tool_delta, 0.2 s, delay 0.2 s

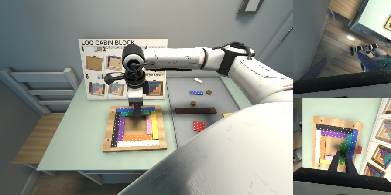R -37 453 327, 1 100 0, -3 0 100, 22. L -439 217 -149, 0 100 0, 82 0 57, 128. Base. Head -34 48. Camera 524, 0 74 67, 100 0 0

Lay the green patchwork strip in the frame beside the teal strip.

R514499514500501500478 L500500500500500500500 E500500
